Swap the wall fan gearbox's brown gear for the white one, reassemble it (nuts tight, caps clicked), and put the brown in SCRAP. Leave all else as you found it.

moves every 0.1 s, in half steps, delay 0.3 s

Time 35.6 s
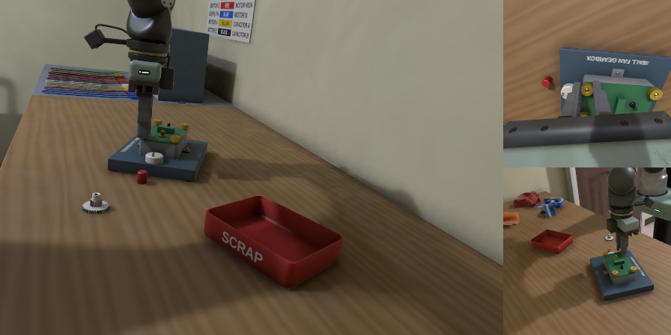C518 R457549422501600500473500596016e413447355

R502502501500386500500
R502502501500386500500
R502502501502384501500
R500502500502384501500
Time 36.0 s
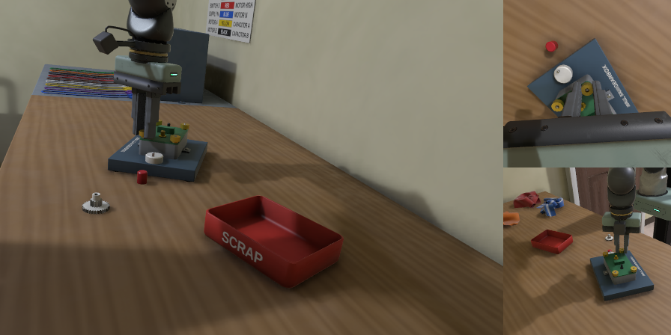C518 R457549422500600500408500539016e420449350

R500502500500386500500
R500502500500384500500
R500502500500384500500
R500502500500386500500
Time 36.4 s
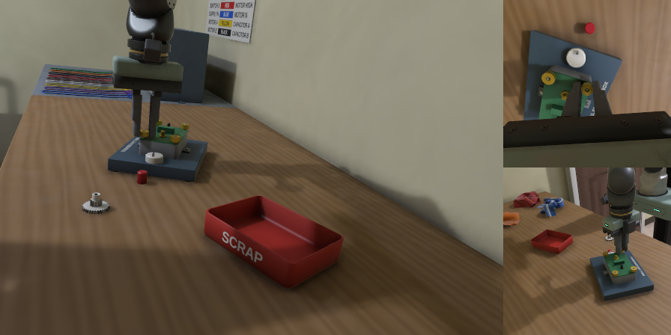C518 R457549422500600500412500453016e426451346

R500502500500386500500e532524481
R500502500500402500511
R500502500500448500500
hold
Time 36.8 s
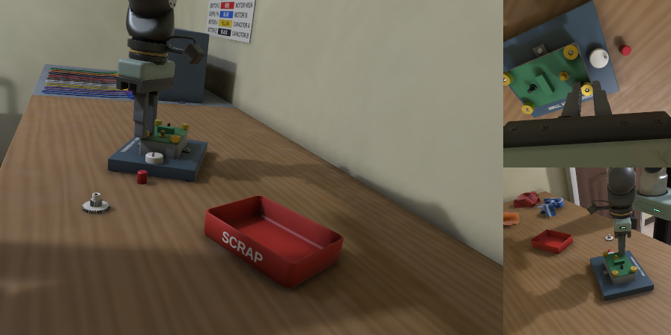C518 R457549422500600500482500402016e432455343

R500500500
R500500500499520502500
R500500500500564500500
R500500500500602500500
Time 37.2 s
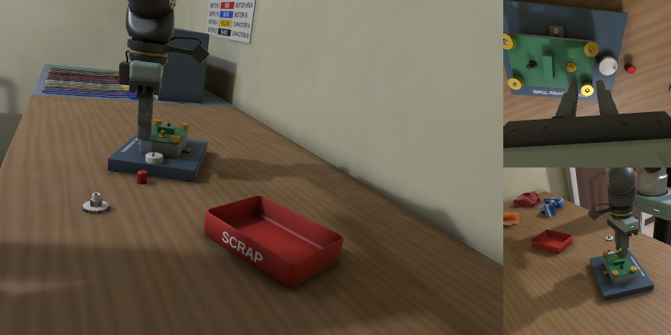C518 R457549422500600500516500401027e436458340

R497500501500614500500
R500500500500616500500
R500498500500616500500
R500500500500614500500
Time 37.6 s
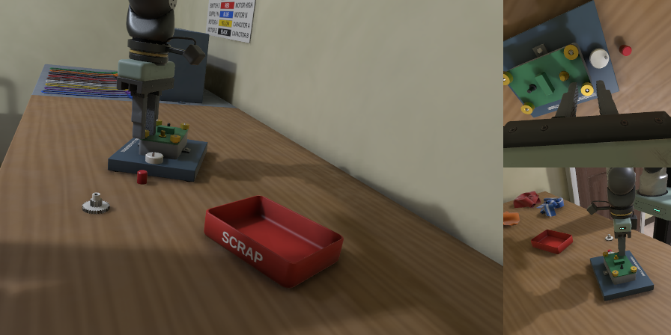C518 R457549422500600500461500408027e433455342

R499500502500614500500
R500500500500616500500
R500500500500616500500e478492516
R500500500500614500500
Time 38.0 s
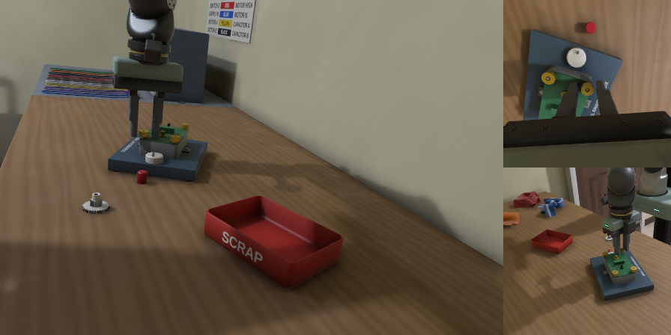C518 R457549422500600500404500473027e426451346

R501500498500614500500
R500500500500616500500
R500500500500616500500
R500500500500616500500
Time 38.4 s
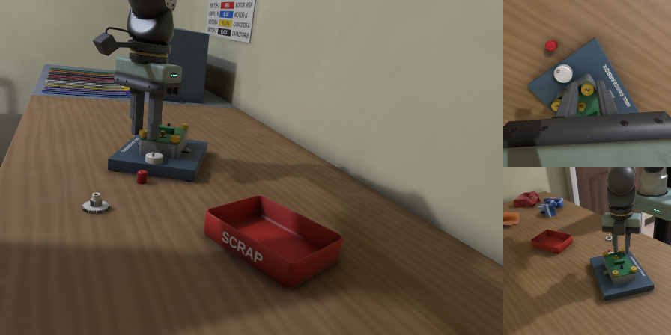C518 R457549422500600500413500549027e420449350

R500500500500616500500
R500500500500614500500
R500498500500614500500
R500500500500614500500
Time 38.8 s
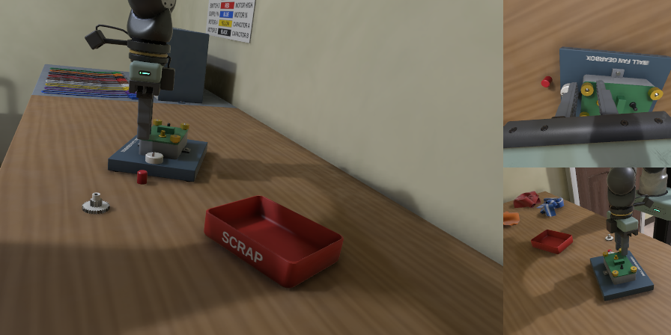C518 R457549422500600500495500600027e414448355

R500500500500614500500
R500500500500616500500
R500500500500616500500
R500500500500596500500
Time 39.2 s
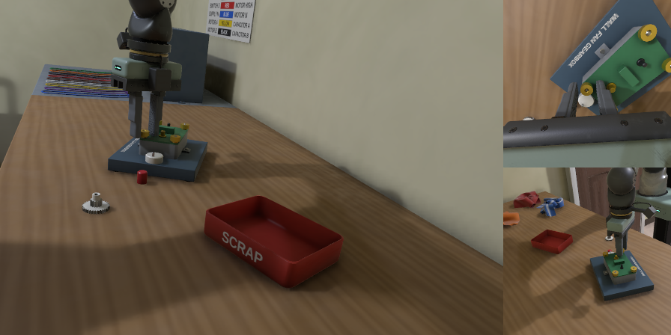C518 R457549422500600500575500567027e408447360

R500500500500550500500
hold
hold
R500500500500500500473
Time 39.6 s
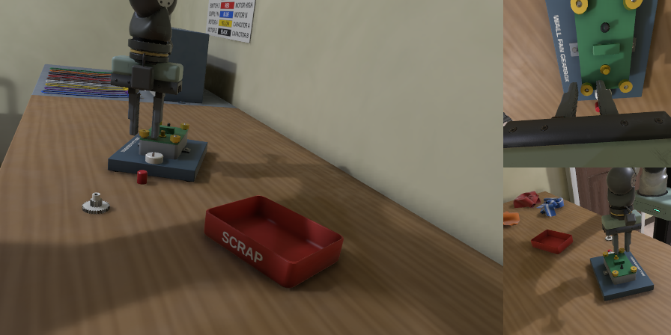C518 R457549422500600500600500496027e402448364

hold
hold
hold
R500500500500496500500
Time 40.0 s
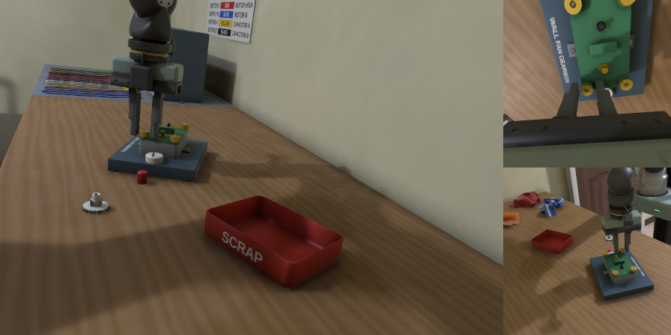C518 R457549422500600500600500494016e402448364

R500500500500460500500e515498488
R500502500500412500500
R500502500500390500500
R500502500500386500500
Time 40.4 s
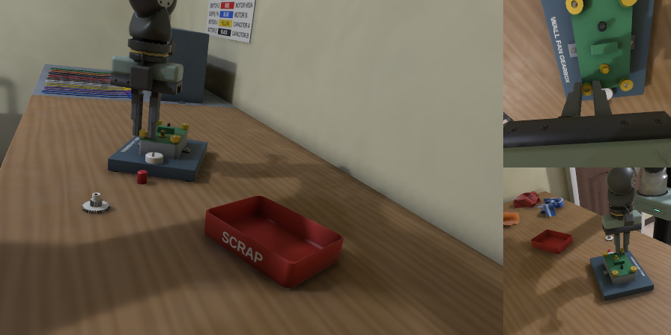C518 R457549422500600500600500499016e402448364

R500502500500384500500
R500502500500384500500
R502502501500384500500
R502502501500386500500
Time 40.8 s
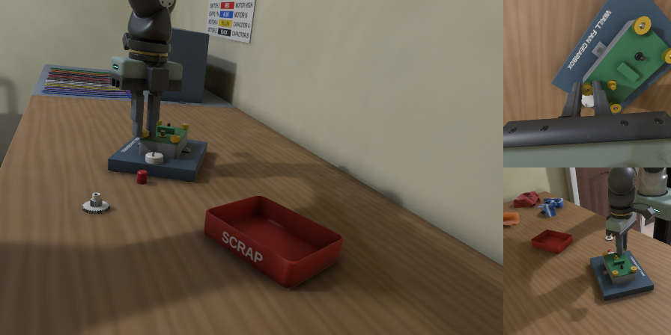C518 R457549422500600500567500574016e407448360

R502502501499386502500
R502502501499384502500
R502502501500384500500
R502502501500386500500
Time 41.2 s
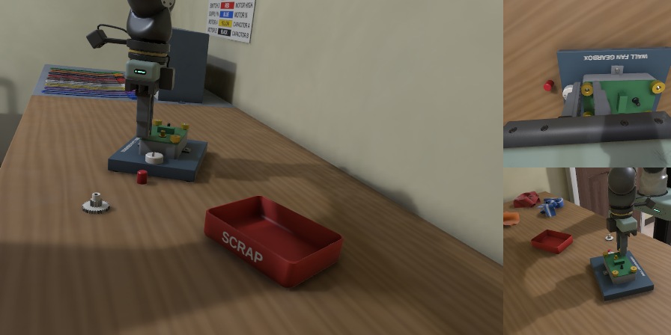C518 R457549422500600500484500599016e413447356

R502502501500384500500
R502502501500384500500e534510476
R502502501500386500500
R502502501500386500500
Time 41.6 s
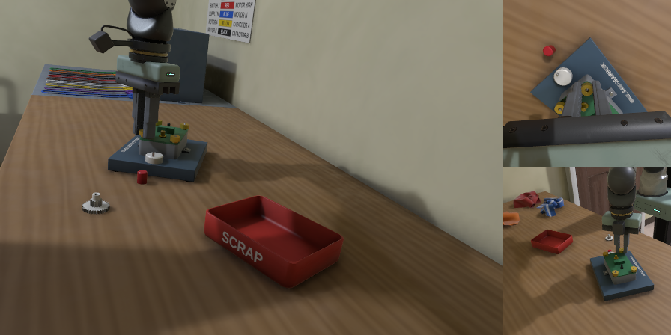C518 R457549422500600500413500549016e419449351

R499502502500384500500
R499502502500384500500
R500502500500384500500
R500502500500384500500
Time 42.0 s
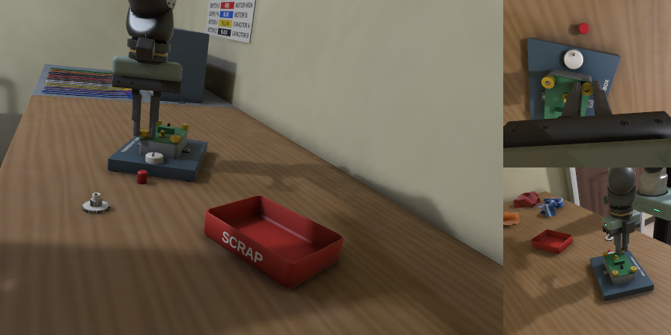C518 R457549422500600500407500463016e426451347

R500502500499384502500
R500502500499388502500
R500498500500426500500
R500494500500472500500
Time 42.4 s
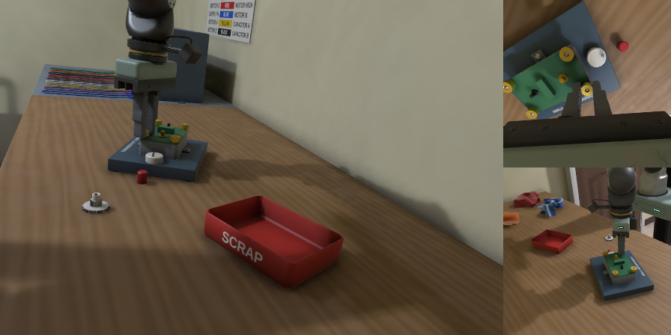C518 R457549422500600500472500404016e431454343

R500494500
R500496500
hold
hold
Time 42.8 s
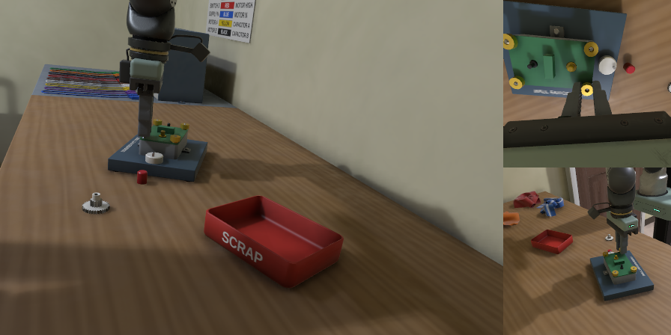C518 R457548422500600500516500401016e435457341

R500488500500536500500e494492498
R500480500500574500500
R497484501500594500500
R495492502500606500500
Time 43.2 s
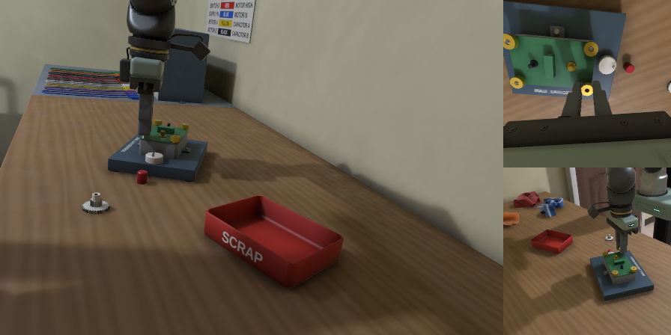C518 R457548422500600500512500401016e435457341

R493496502500614500500
R490498505500616500500
R488498504500614500500
R486498504500614500500
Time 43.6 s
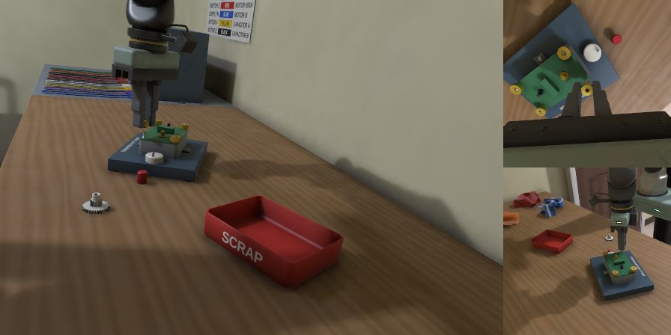C518 R456544423500600500440500420016e430452343

R486498504500614500500
R488500504500614500500e473490518
R488500504500614500500e473490516
R488500504500616500500
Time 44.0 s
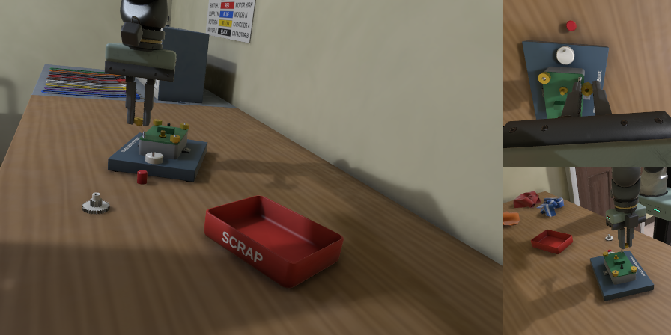C518 R453544423500600500400500497016e422448347

R488502504500616500500
R490504503500612500500
R493502502500600500500
R493506502500582500500
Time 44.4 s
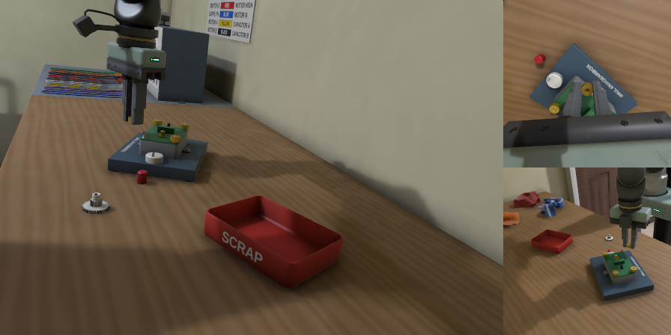C518 R451544424500600500435500576016e415445351

R496524501500548500500
R500544500
R502550501
R500546500
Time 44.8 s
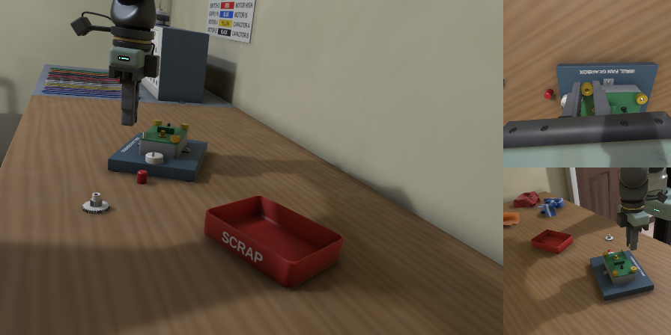C518 R449546425500600500498500600016e409444355

R498534499
R500518500
hold
hold
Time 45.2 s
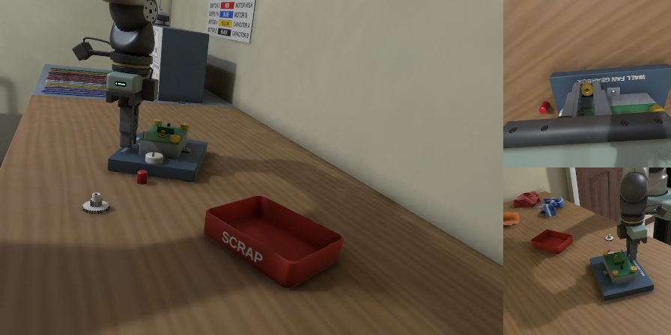C518 R449556425500600500501500600016e411448358

R500504500500502500511
hold
hold
hold
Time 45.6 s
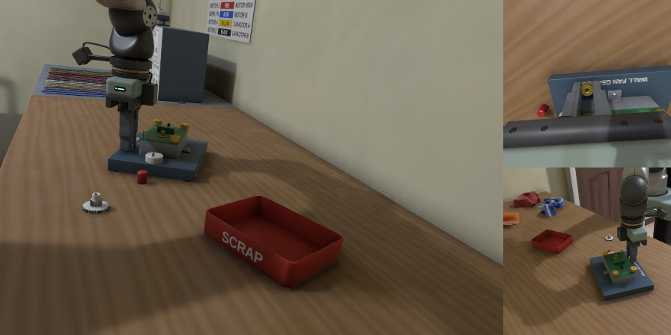C518 R449557425500600500501500600019e411449359

R500494500
R500482500
R500460500
R500436500
R506436500500514500500
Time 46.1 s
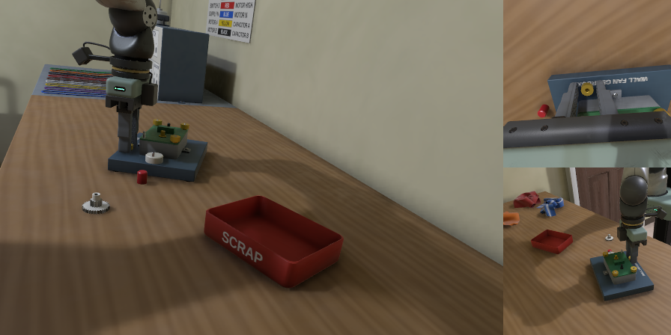C518 R449557425500600500502500600027e411449359

R513462498500540500500
R526484498499568502500
R540492495500596500500
R549496494500610500500
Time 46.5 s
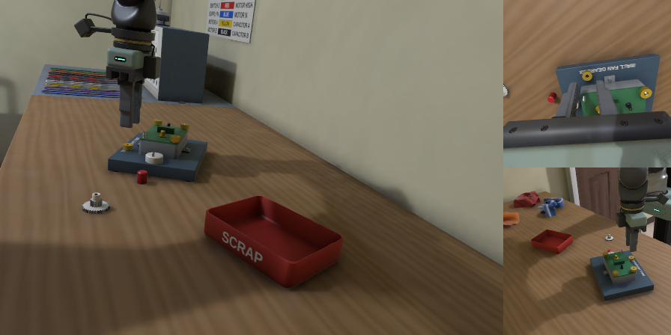C518 R450544425501600500511500599027e408444356

R551496494500614500500
R551500492500616500500
R551504494500614500500e509524516
R544508494500602500500e512524515
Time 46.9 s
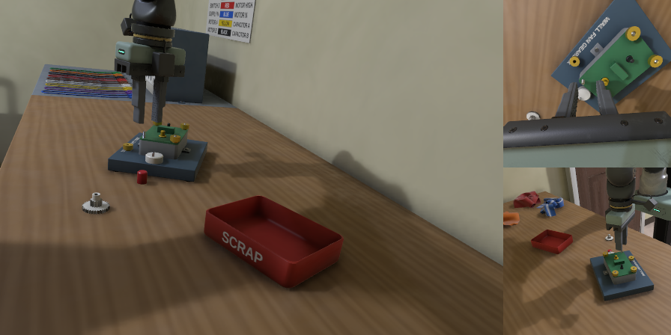C518 R459543424500600500576500565027e407446359

R531510496500580500500e506520515
R515508499501552498500e501514511
R506504500501522498500
hold
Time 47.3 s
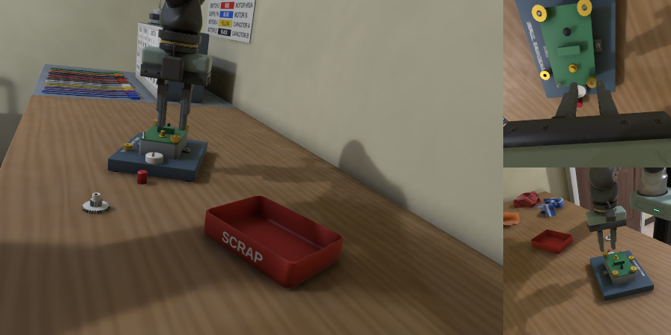C518 R469544422499600500599501489027e409452363

hold
R500512500
R500522500
R501522498
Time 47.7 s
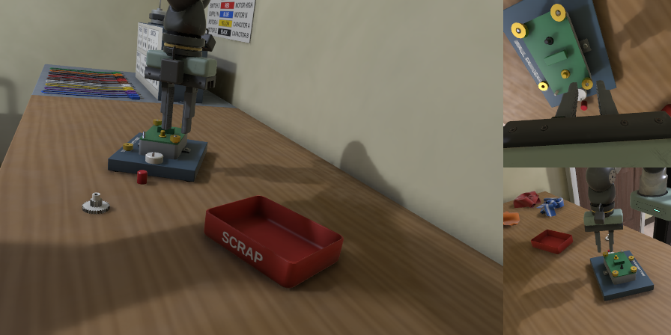C518 R471545422500600500596500473027e409454364

R501514498500500500473
R500506500
hold
hold
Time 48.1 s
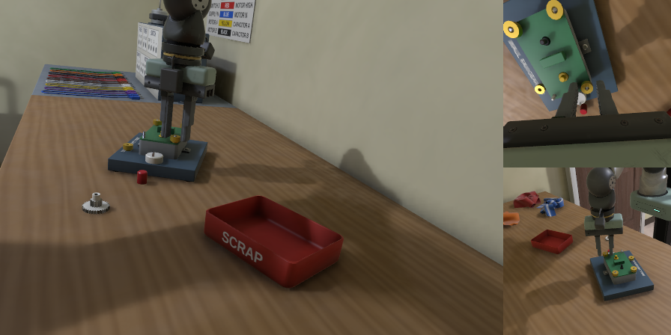C518 R471549422500600500596500473027e410455365

R502502501500492500500
R502502501500450500500
R502502501500406500500
R502502501501388498500
R501502503500384500500
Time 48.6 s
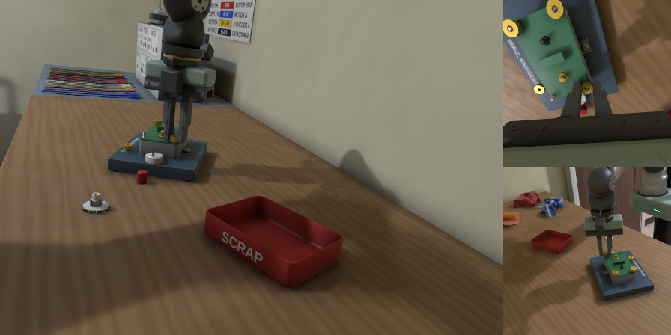C518 R471549422500600500597500476017e410455365

R499502502500382500500
R500502500502382501500
R500502500502384501500
R500502500500384500500
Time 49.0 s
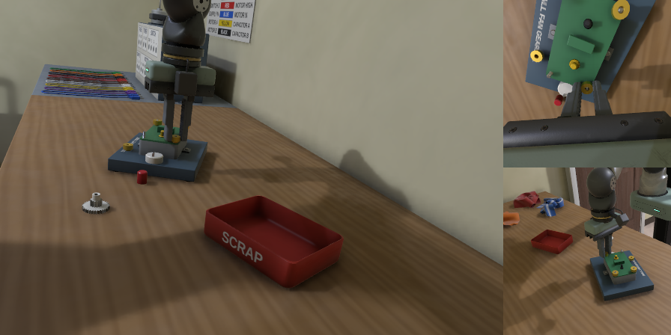C518 R471549422500600500585500552017e414455361

R500502500500384500500
R500502500500384500500
R500502500500384500500
R500502500500386500500
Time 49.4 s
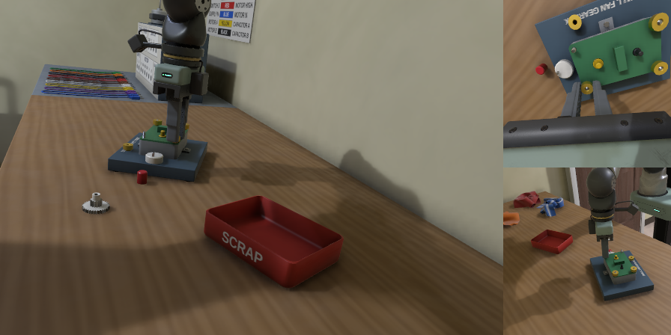C518 R471549422500600500512500599017e419454357

R500502500500386500500
R500502500500384500500e531512479
R500502500500384500500
R500502500500384500500
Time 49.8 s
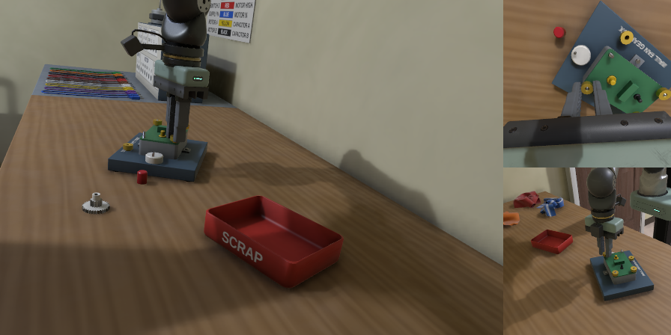C518 R471549422500600500430500571017e424455353

R500504500500384500500
R500504500500384500500
R500504500500386500500
R500504500500386500500
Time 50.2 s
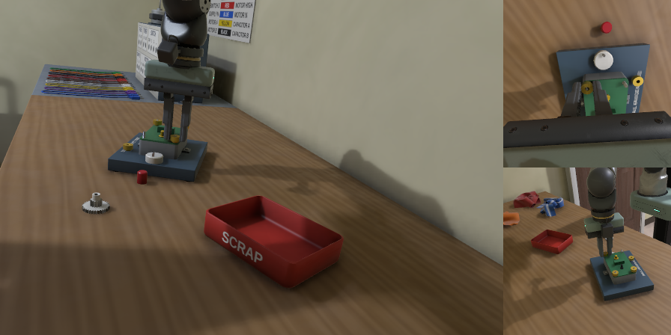C518 R471549422500600500401500489017e430457348

R502504501500384500500
R502504501500384500500
R502504501500384500500
R502504501500392500500e524522485
